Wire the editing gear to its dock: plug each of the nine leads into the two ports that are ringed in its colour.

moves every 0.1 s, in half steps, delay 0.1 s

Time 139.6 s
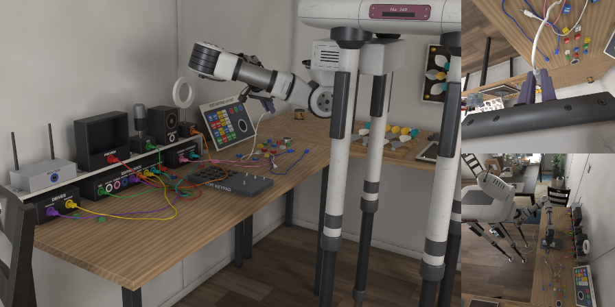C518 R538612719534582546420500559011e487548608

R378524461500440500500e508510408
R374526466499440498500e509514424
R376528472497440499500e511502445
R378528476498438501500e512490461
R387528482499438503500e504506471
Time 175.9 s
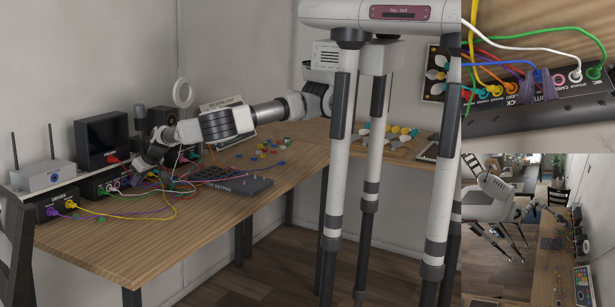C518 R421662655452582532445500417015e497586565

R482506512
R479506516
R480504513
R483502511
R485502510
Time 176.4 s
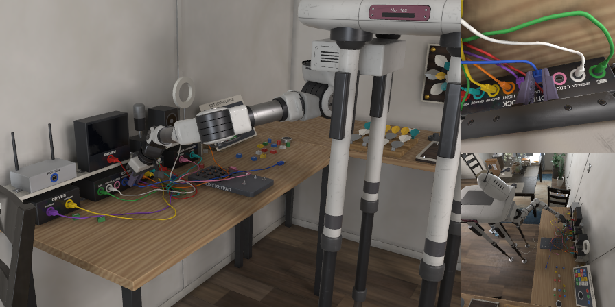C518 R416663658452582532445500417015e495587570

R489500509
hold
hold
hold
R488502511
R481502515502502503500e493500514
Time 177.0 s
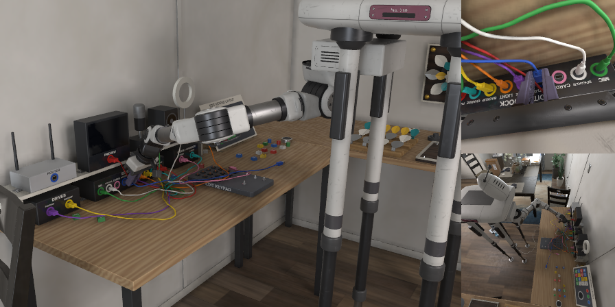C518 R415663659453582531445500416015e494587571

R474502519e492500517
R470502520503500505500e490504521
R475502517
hold
hold
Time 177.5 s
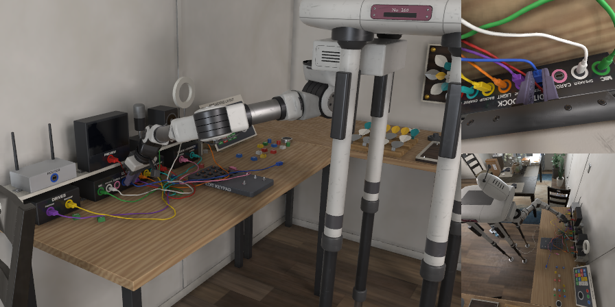C518 R414663659453583531445500417015e493586573

R487500509
R497500502502500503511
R499500503
R499500503
hold
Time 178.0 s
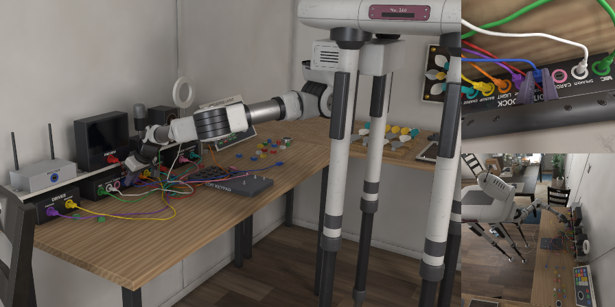C518 R414663660452582532445500416020e493587572

hold
hold
R503500501
R514488493
R527472482
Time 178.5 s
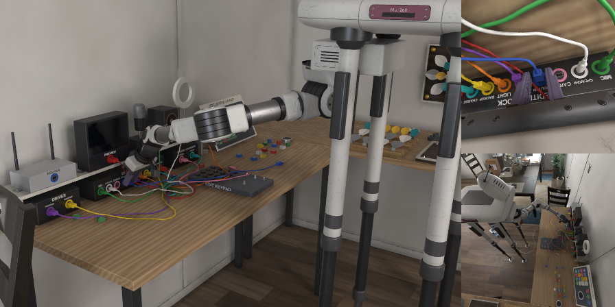C518 R414662659452582532445500417025e494586571

R539454472
R550440464e529454447
R560422460e537440440
R568410457e545432438
R577404468500502500500e549430443
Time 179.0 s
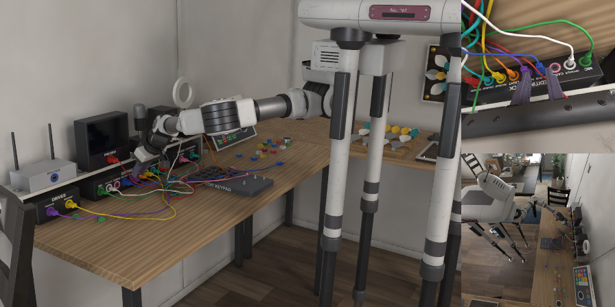C518 R427647651452582532445500416026e502574557

R587412490499504498505
R594438536499504498500
R597470577499506498507e483482521
R599490602500508500500e460496548
R599496605500508500508e452504561
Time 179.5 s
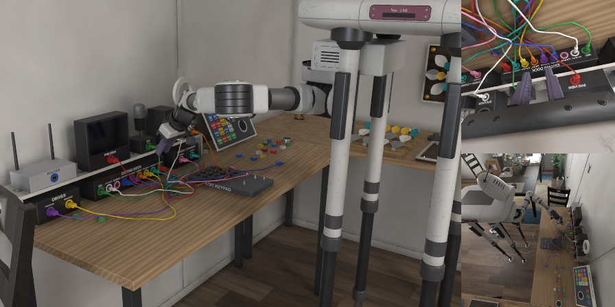C518 R453632661453582533441500419033e504565556

R599496605502508499500e448508570
R598498603502508499500e447510586
R598504603500508500500e445510594
R598512603500508500500e447516608
R594524601500506500500e451526617
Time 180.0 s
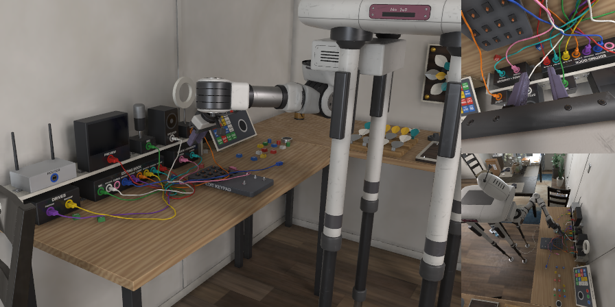C518 R475632685455582536437500423034e490568579

R593540599500506500500e458538629
R589556594499506498500e468548629
R585566588499508498500
R575568577500506500500e492552614
R564564568500504500500e499550597
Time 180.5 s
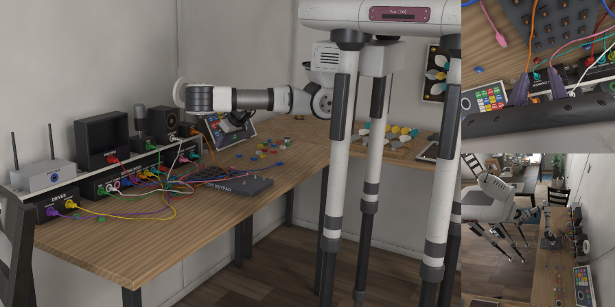C518 R498645710458582539432500427034e483580611

R547550548500504500500e504540567
R530536530e504528543
R514516514
hold
hold
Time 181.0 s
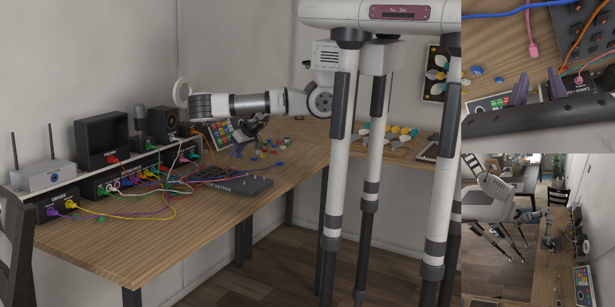C518 R507654719458582539431500428034e484586623

hold
R498514501502502499500
R498530504502504499500
R498544504500506500500
R498550504500506500500e504520502
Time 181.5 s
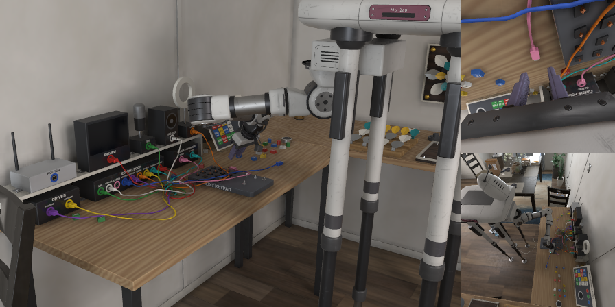C518 R507661720460582541429500430034e484589622

R499548503500504500500
R499540503
R501534502500502500500
R500526500
R502516499
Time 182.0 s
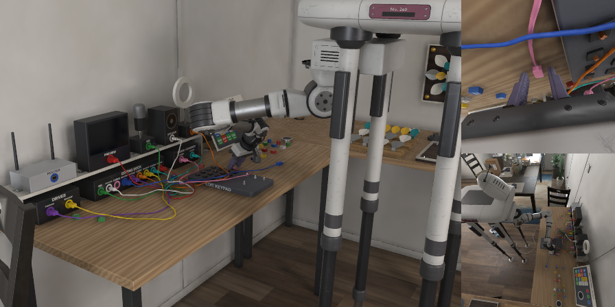C518 R507669721461582542427500431034e485595622

hold
hold
R500502500500500500466
hold
hold
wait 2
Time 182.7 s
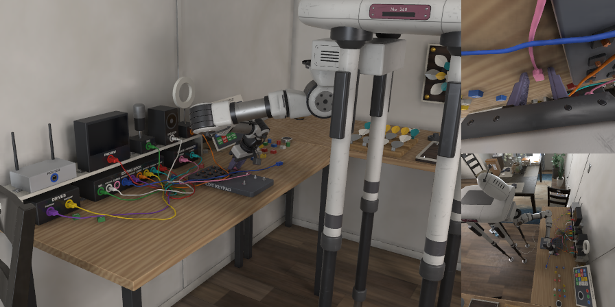C518 R506670720460582542427500431016e485595622

hold
hold
hold
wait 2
R500482500
R500456500e493470497
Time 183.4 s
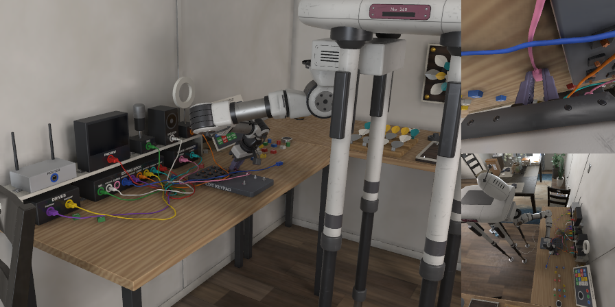C518 R507667720460582542427500431016e485595622

R498420497500498500500e491446497
R500396493500496500500e490434492
R497376485500494500500e491432479
R492368477500494500500e494426473
R478372457500492500500
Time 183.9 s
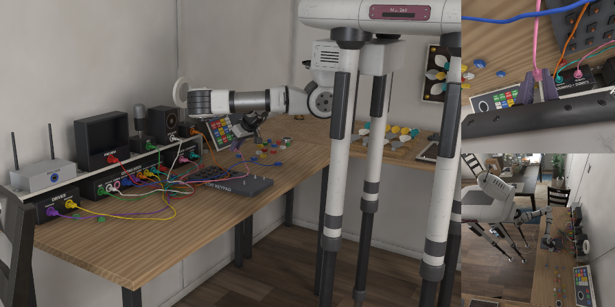C518 R506638717459582541430500429016e483578618

R467384436500492500500
R453400416500494500500e510440390
R443414404498494501500e520446371
R436434394498494501500e533464358
R431452390500494500500e546484349
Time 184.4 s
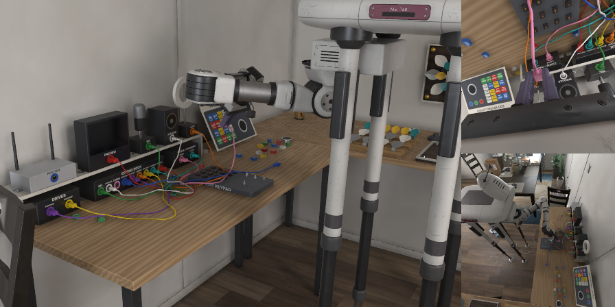C518 R495617696457582538434500425016e487564589

R426474386500494500500e559498350
R422494384e571510359
R422518386500496500500e578524371
R421532389500496500500e580532386
R422546394500494500500e576538408
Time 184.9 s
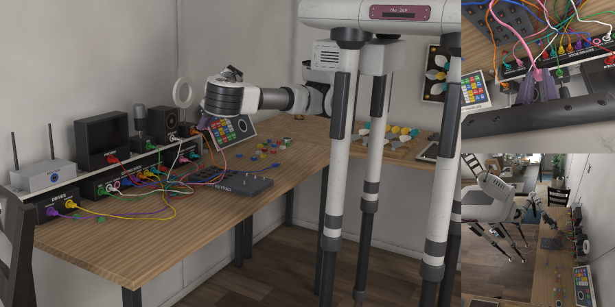C518 R475617666456582537437500423016e505568554

R423554395e574538424
R422562401498496501500
R418566406498496501500e554536454
R414572418500494500500e535536474
R408578431500494500500e515538490
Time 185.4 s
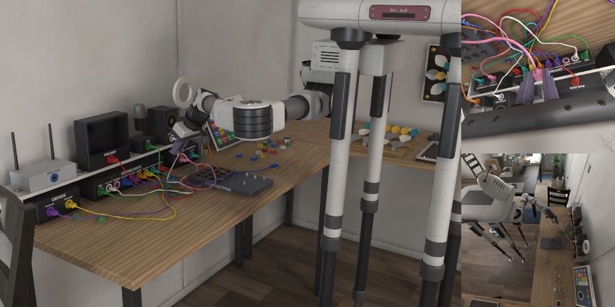C518 R452635639454582535440500420016e520578540

R406586460500492500500e486548514
R404590490500492500500e461552536
R412580516498494501500e448548549
R420564527498496501500e446540556
R432546536e452530551
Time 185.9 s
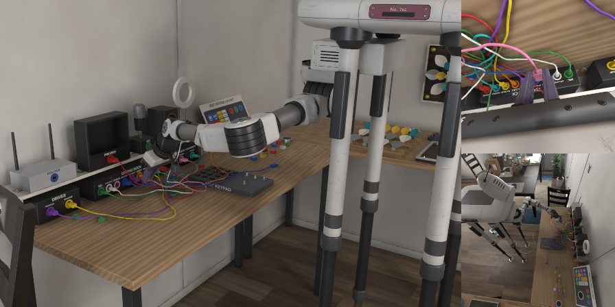C518 R431654638453582532444500417016e512590548

R441532537501498502500e455522552
R445524539e460514548
R448522537
R456518532
R466514525
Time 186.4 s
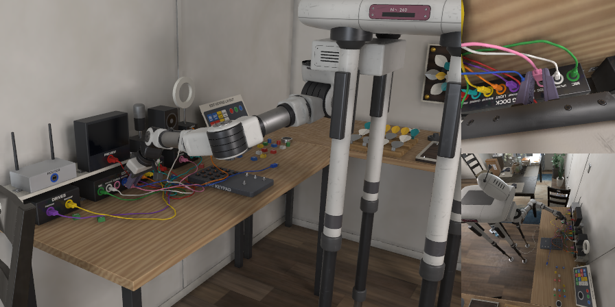C518 R416661647452582532445500417016e502594560

R481506515
hold
hold
hold
R489506505
R481510511
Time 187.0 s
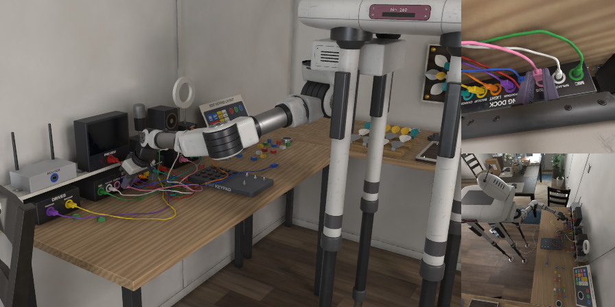C518 R414662649452582532445500417016e500595564

R478508514
R482502512
R482500512
R478500514
R473502518502498503500
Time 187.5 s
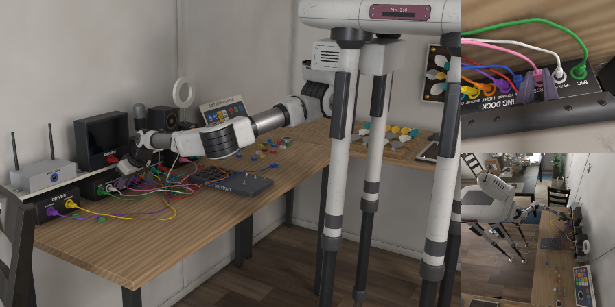C518 R410663651453582532445500417016e497596568

R470502520e487500523
R473502518502500506500
hold
hold
R486500507504500507500
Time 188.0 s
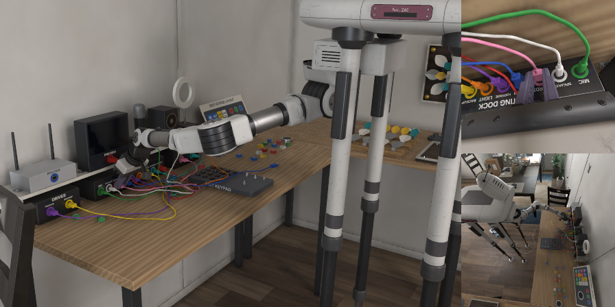C518 R408663652453583531445500416016e496595570

R496500501503500505512
R498500501502500503500
hold
hold
R501498497
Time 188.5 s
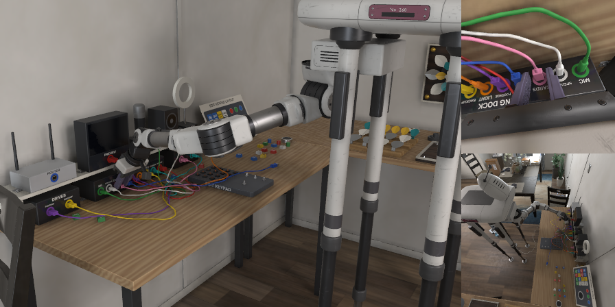C518 R408663653452582531445500417028e496596570

R513486491
R527470482
R542452472e524474453
R552438466e532464443
R560422457e539450436
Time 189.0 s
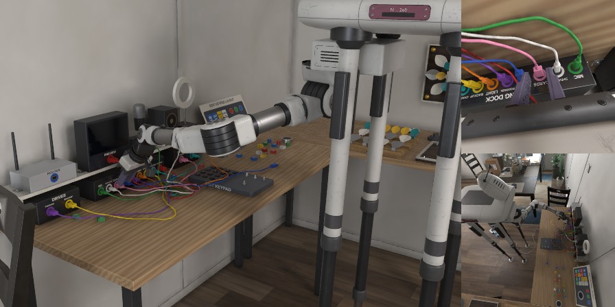C518 R416654647452582531445500416028e501591560

R568410457e547448433
R579404471500502500500e547446440
R589410496500504500505e538444456
R593442542500508500500
R593474585501512497508
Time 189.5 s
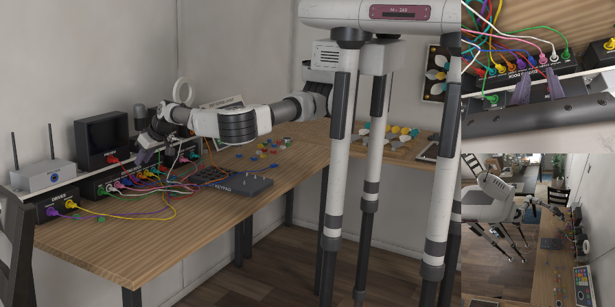C518 R434634642452581532444499417028e511578548

R593490611501514497500
R594496613500514500510
R595496610500512500500e451494559
R593496611500512500500e445486573
R593498611500514500500e445494583
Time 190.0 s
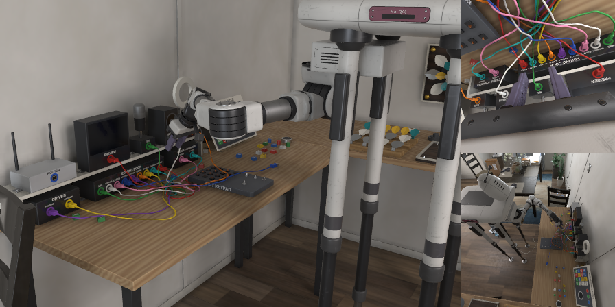C518 R460631673456582538434500425038e499578561

R593500611500514500500e446506592
R592498609500512500500e448510602
R592500609500512500500e452506612
R592504609502512499500e460510620
R592510609501514497500e468508629
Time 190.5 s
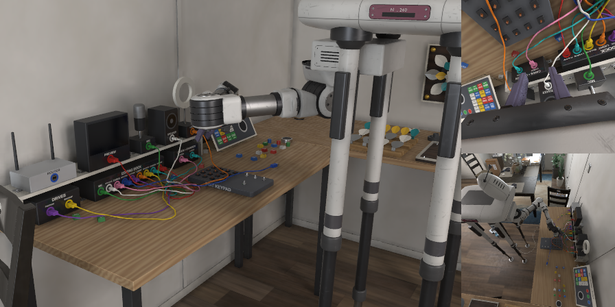C518 R484631701461582542426500433038e486580589

R592518609499514498500e476516629
R593526606500512500500e487520636
R590534606500512500500e498528631
R588544603500512500500e510530630
R587554601500512500500e519536622
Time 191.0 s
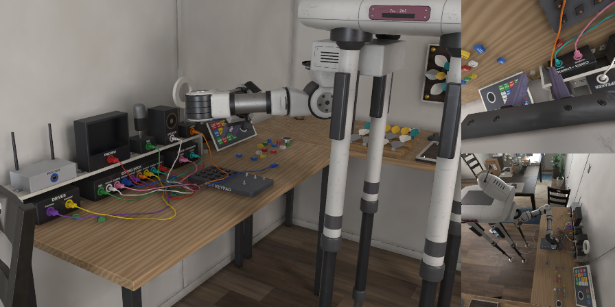C518 R506637727466582546420500440038e484585623

R583560596500512500500e528536618
R575558587500510500500e533534603
R565554577502510499500e535534585
R548540557503508501500e528524560
R532528537e520518537
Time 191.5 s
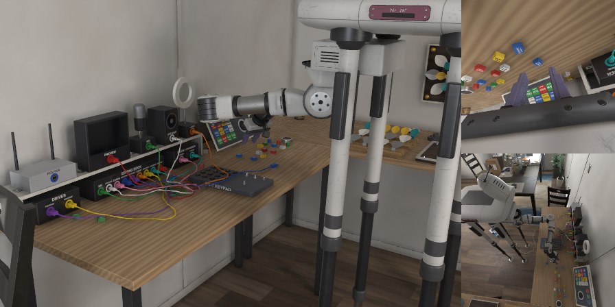C518 R525652750471582549415500448038e492594649

R514512517500502500500
hold
R498500501
hold
R500502500
